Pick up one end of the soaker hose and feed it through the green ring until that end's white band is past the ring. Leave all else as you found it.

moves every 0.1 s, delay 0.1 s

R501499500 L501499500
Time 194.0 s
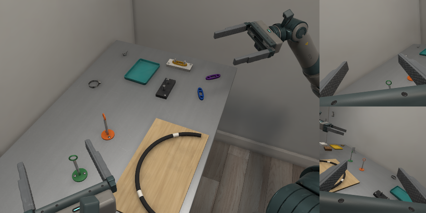C545 R557621440406508468467487594128e678678459 L447620334449507586586510550128e509684236

R501498500 L501497500
R501494500e500495500 L502494500e500495500
R502489499e500490500 L502488499e500490500
R502482499e500484499 L502482499e500483500
R502477499e500478499 L502476499e500477500
R502471500e499473500 L501470500e499472500
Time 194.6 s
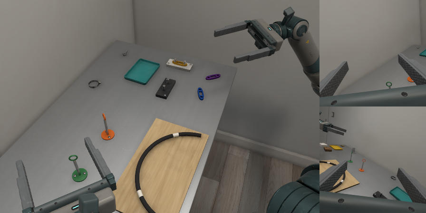C545 R557618440406508468467488594128e678675459 L447617334449507586586510550128e509682236

R501465500e498468502 L501465500e497467500
R501463500e498466502 L501463500e495465500
R501465500e498467502 L502465500e497467500
R502468499e499469501 L502467499e498469500
R502471500e500472500 L502470499e500471500
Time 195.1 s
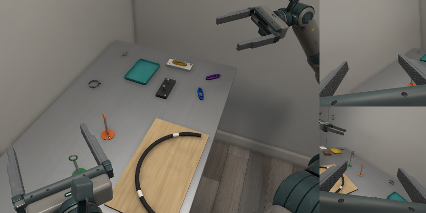C545 R556606440406508468467488594128e677663460 L447605334449507586586510550128e508670236

R502470499e500472500 L501470499e499471500
R502471500e500473500 L501471500e500472500
R501472500e500473499 L501471500e500472501
R501471500e500472499 L502470500e500471501
R501469500e500471500 L502468499e500470500
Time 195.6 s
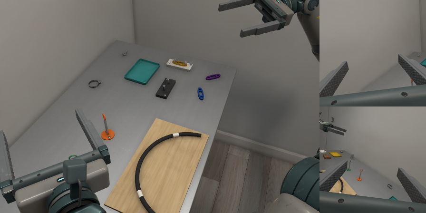C545 R557595440406508468467488594128e677652460 L447594334449507586586510550128e508659236

R502469499e500471500 L502469499e500470500
R502469499e499471500 L502469499e499470500
R502471499e500472500 L501470500e500471500
R502470500e500471500 L501470500e500471500
R501470500e500471500 L501469500e500470500
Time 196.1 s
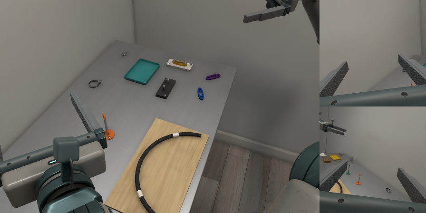C545 R557585440406508468467488594128e677641460 L447584334449507586586510550128e508648236

R502470500e500471499 L502470500e500471500
R502469499e499471500 L502469499e500470500
R502469499e499471500 L502469499e499470500
R501471499e499472500 L502470499e500471500
R501470500e499471500 L502469500e499471500
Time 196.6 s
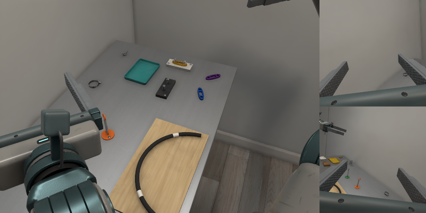C545 R557572440406508468467488594128e677630460 L447571334449507586586510550128e508636236

R501471500e500472500 L502470500e500471501
R502471500e500472499 L502471500e501472501
R502474499e502474498 L502474499e503474500
R502480499e502479497 L502479499e504479500
R502486499 L502485499e503485500
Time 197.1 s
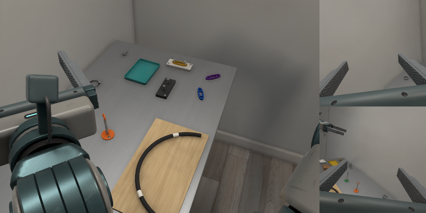C545 R556561440406508468467488594128e677619459 L447560334449507586586510550128e508626236

R502492500
L501496500
hold
hold
hold
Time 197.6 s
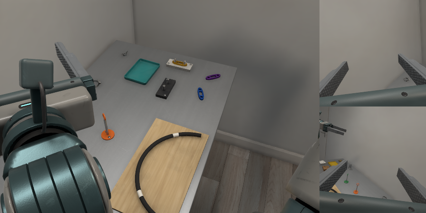C545 R557558440406508468467488594128e678615459 L447557334449507586586510550128e509622236

L511505509498505498492
L521515520495510497483
L532529532491515495500
L539541539489518494492
L543550541488519494500
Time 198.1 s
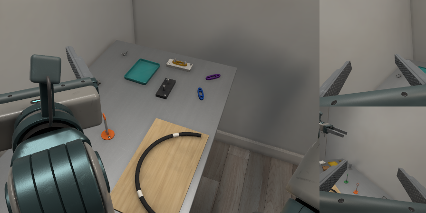C545 R557558440406508468467488594128e678615459 L451561338456512589590509543111e509621236

L543555541489519494491e501497496
L542559539489518495500
L540561537489517495492
L539563535489517496500
L538564534489516497491
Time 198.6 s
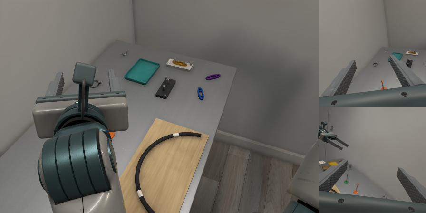C545 R557558440406508468467488594128e678615459 L468585356482530594598507517086e509621235

L536565532489516498500
L535566531489515498492e492496504
L534567529490515498500e490495506
L534567529490515499491
L533568527489515499500
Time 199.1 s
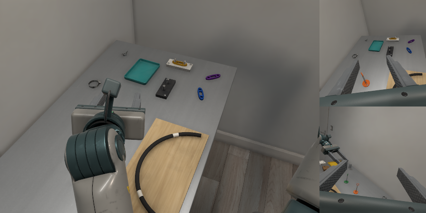C545 R557558440406508468467488594128e678615459 L481611368502543590600505496060e508621237

L531568527489515500492
L530569525489515500500
L529570524489515501491
L528571523488516502500
L527571522488517503500
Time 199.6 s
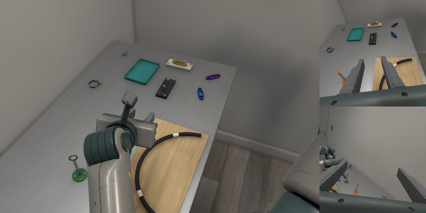C545 R557558441406508468467488594128e678615459 L493638379519555581597502475043e501620243

L525572520487518504500
L523571518487519504500
L518562514487518504500
L514549510489515504500
L509531505492510504500
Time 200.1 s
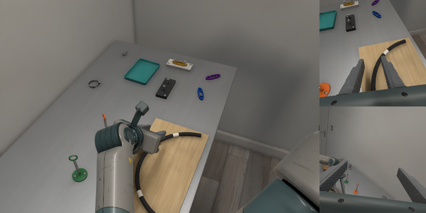C545 R556558441406508468467488594128e678615459 L501665386534568565588501453043e495624258

L505516502496506502500
hold
hold
hold
hold
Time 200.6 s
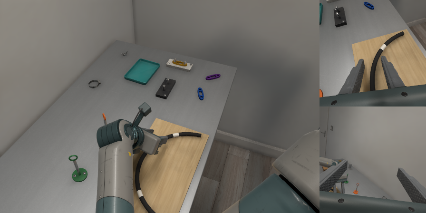C545 R557558440406508468467488594128e678615459 L503671387537572559584500446043e493627264

hold
hold
L502498499
hold
L502498499
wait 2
L501505501500499501500
L502512502
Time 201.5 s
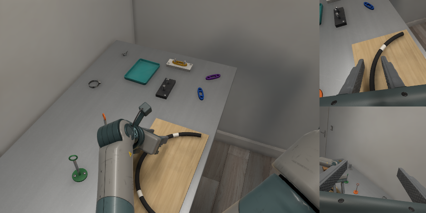C545 R557558441406508468467488594128e678615459 L503670387537572559585500447043e493626264

L502516502
L502514502500500500493
L502510501
L501506500500500500464
L501503498
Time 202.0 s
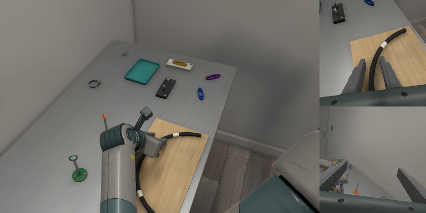C545 R557558441406508468467488594128e678615459 L503676388537572559585500447022e495629265

L500501497
hold
L500501497
hold
hold
L500497498499495500500
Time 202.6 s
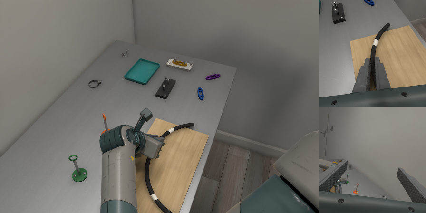C545 R557558441406508468467488594128e678615459 L503676388537572560585500447011e495629264

L498494498499490500500e506502493
L495491496500483500500
L491488493503478499500
L487489489505475498500
L482491486506474498500
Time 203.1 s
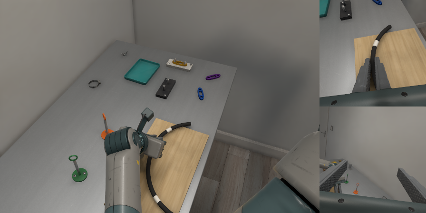C545 R556558441406508468467488594128e678615459 L502674387528572564591500460011e497629260

L478493482506474497500
L474495479505474497500
L472496475505474495500
L470497472505474494500
L469498468505474494500
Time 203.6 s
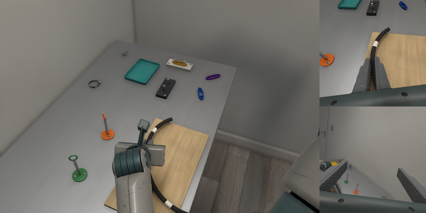C545 R557558441406508468467488594128e678615459 L493672380507566575600497493011e508631247

L469498465506474493500
L470499463507474493500
L471499461508475492500
L473499459508475492500
L475498457508475492500
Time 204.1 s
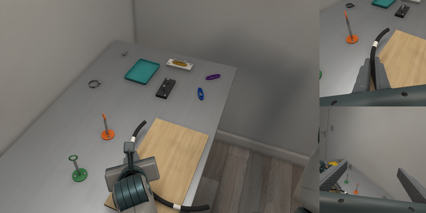C545 R557558440406508468467488594128e678615459 L481671368487560579596486525011e525636237

L479498455509475492500
L482498453510475493500
L485496450510476493500
L488492448511476494500
L492486446511476494500
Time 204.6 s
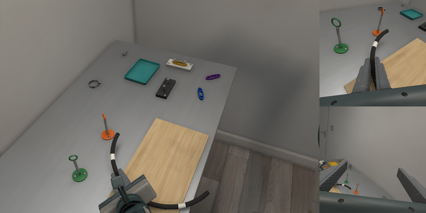C545 R557558441406508468467488594128e678615459 L472671350468553579581472552011e546641230

L495480446511475495500
L496473447511475495500e563509501
L497467451511476495500e557509506
L496464460510479496500e544509510
L496465470509483497500e532510513
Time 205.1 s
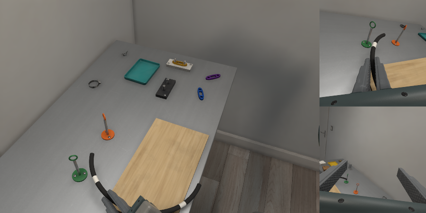C545 R557558440406508468467488594128e678615459 L470664332449546573560459568011e571644228

L497475482507488498500e519509511
L498486490e509506507
Le504503504
L500497498
hold
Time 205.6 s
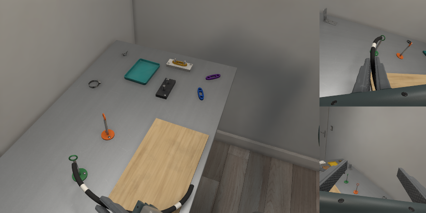C545 R557558441406508468467488594128e678615459 L468654323438541566545449574011e579646232

hold
L499498505499501497500
L498498510498501495500
L496497513497501495500
L496498513
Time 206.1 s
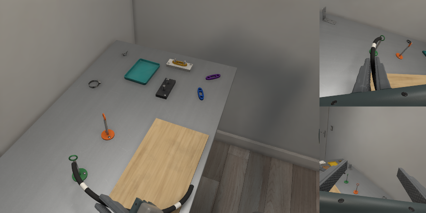C545 R557558441406508468467488594128e678615459 L468654324439543566544449574011e577647232

L497499512499500498500
L497499511
L498501511500499500500
L497502512
L494505511500502501500
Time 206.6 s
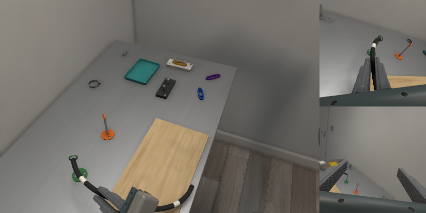C545 R557558441406508468467488594128e678615459 L466654329440546566543449575011e571650236

L489507510501506501500
L483509512501510501500
L479510516501513502500
L476509521502514502500e449481485
L474507526502515503500e444480488
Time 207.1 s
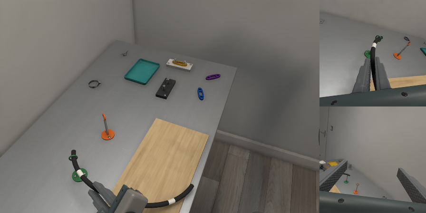C545 R557558441406508468467488594128e678615459 L461657334446545572551449570011e564649236

L474504528502518503500e436475489
L473501529502520503500e432471493
L474498527502520502500
L476497526502519502500
L480495522501518502500
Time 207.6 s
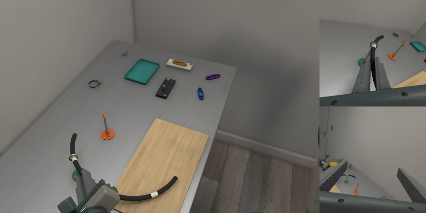C545 R557558441406508468467488594128e678615459 L451659346464541584567449554011e540640232

L484494520501516502500
L489494515501513501500
L493495511501509501500
hold
L499497503
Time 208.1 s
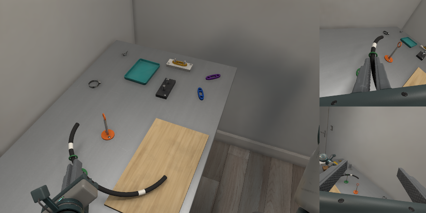C545 R556558441406508468467488594128e678615459 L445658352480539590577450539011e524636237

hold
hold
hold
L501499500500500500521
hold
hold
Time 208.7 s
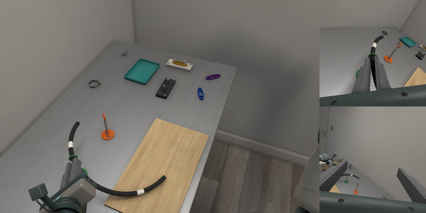C545 R557558440406508468467488594128e678615459 L444657353481539590578450538022e523636238

hold
L502498499500500500525
L503493495
L505486489500500500519
L509474480
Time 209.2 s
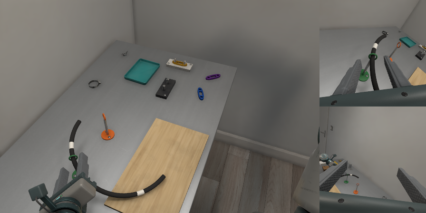C545 R557558441406508468467488594128e678615459 L445657353481539590577450538057e523635238

L513464473
L520454469
L524450470
L526453475
L524460481
